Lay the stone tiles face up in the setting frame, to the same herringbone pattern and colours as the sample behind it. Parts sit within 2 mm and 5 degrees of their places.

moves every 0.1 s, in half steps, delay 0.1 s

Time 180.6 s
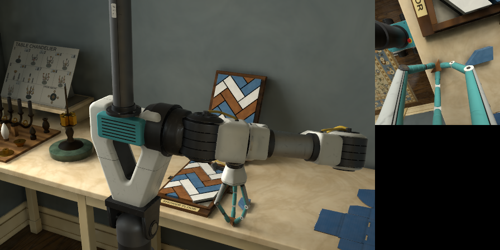C522 R542721585500600500594500534014t500487699i512507699m488508699e607629529

R498492498
R498482500
R497460508500506500500
R496444522498516500500
R494440560496544498500
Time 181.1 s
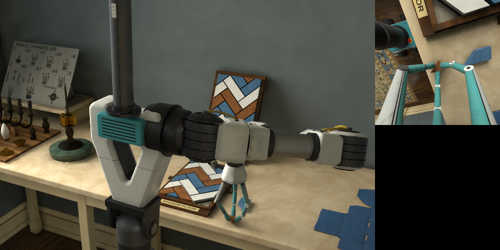C522 R542719585500600500594500533014t500487699i512507699m488508699e608628529

R493450600494572494500t500513496i484489493m516488493
R491468630493592491500e472496616
R490482644493602489500
R489492648493606489500
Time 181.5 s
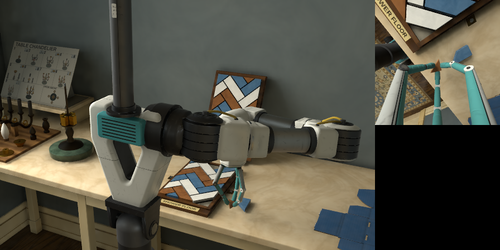C522 R542711599502600497600498500015t500487699i511507699m488507699e605627542

R489496648495608488500
R491498648497608486500
R491498646497608482500
R489498646497608482500
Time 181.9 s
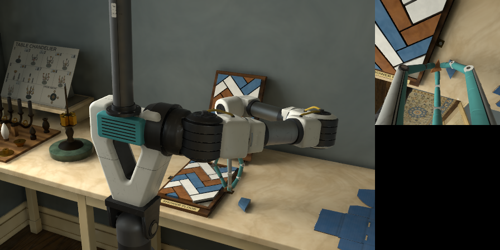C522 R541710623504599490581491443015t500487699i511507699m488507699e596628564

R489498646499606480500
R491498648500606478500
R491498646502604476500
R492500640502600476500
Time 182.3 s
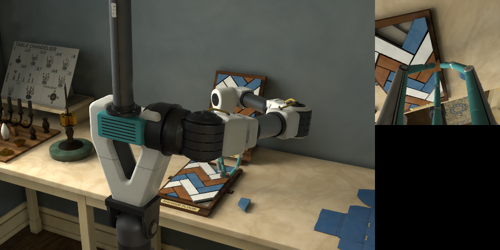C522 R540710648507598484532483407015t500487699i511507699m488507699e581629583

R492506632504594476500
R494508612504580478500i485489494
R496510586503562480500
R498506554503542486500
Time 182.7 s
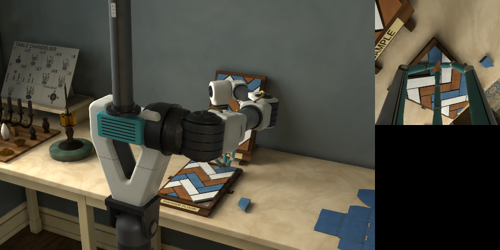C522 R539711670509597479476482405015t500487699i512507699m488507699e559629600

R498502526
hold
hold
hold
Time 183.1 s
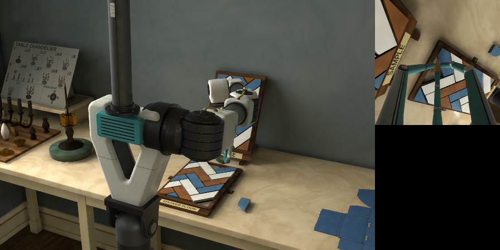C522 R539712677510597478458484411015t500486699i512507699m488507699e548629605

hold
R498510498502498498500
R500520498
R500526498502498498500
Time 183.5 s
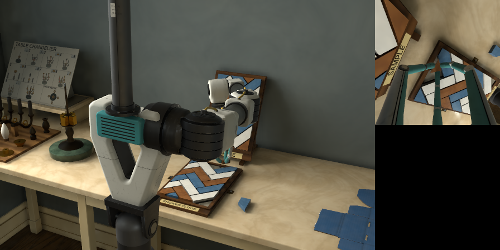C522 R540712677511597478458485411015t500486699i512507699m488507699e548629605

R498522498i485488493
R496514498
hold
hold
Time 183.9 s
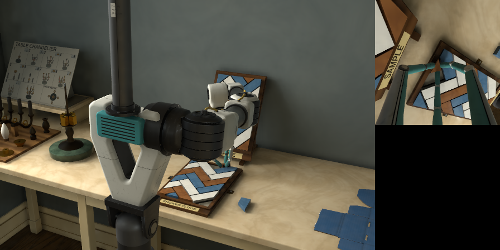C522 R540717677512597479459486410015t500486699i512507699m488507699e548631605

hold
Rt500510497i489491495m512491495
R498496498t500503499i496497499m504497499
Rt500499500i501500500m499500500
Rt500499500i501501500m499501500
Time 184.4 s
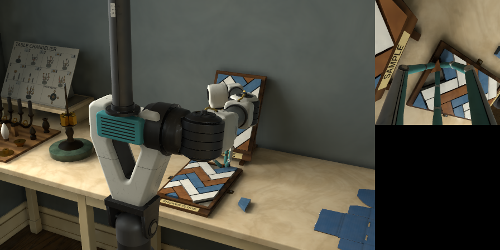C522 R540717677512597479459486410015t500486699i512507699m487507699e547631605

R498496498t500499500i502501500m499501500
R498494498t500498500i502501500m498501500
R498486498t500495500i506503500m495502500
R496478498t500490500i510506500m491505500
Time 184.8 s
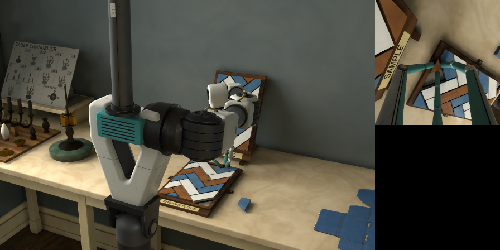C522 R540717677512597479459486410020t500483699i514508699m485508700e548631605

R490468495500498500500i508505500
R477466490500496502500
R440472476502486504500
R402484463503478508500
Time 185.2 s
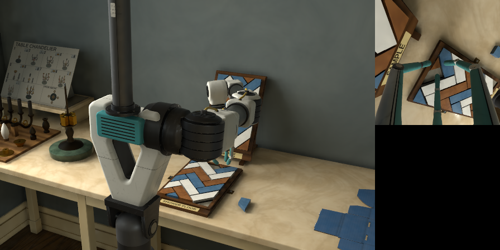C522 R539713677512597480460486410040t500474700i523513699m477513700e549629605

R373492451505470510500
R362496446505468512500
R358496446505466512500
R356496445505466510500
